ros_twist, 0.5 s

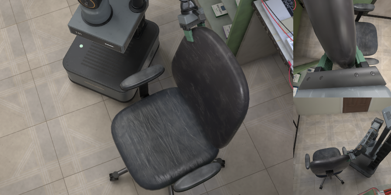R 121 528 934, 46 52 -72, 84 -51 17, 55. Camera 951 710 2383, -32 -17 -93, -41 91 -2

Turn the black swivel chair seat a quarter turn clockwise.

twist: {linear: {x: 0.043, y: -0.192, z: 0.000}, angular: {x: -0.01, y: 0.01, z: 0.65}}
gripper: {position: 0.045}
